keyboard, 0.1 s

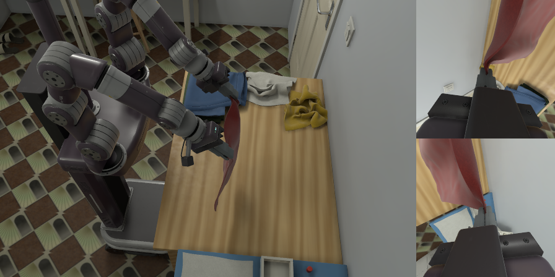R 48 870 544, 66 75 -6, 74 -67 -8, 5. L 73 867 762, 67 74 -7, -74 67 8, 3. Base. Camera 2140, -1 83 57, 100 1 0

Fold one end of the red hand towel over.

R> z2 L> d1 x1 B -8 -5 0.0
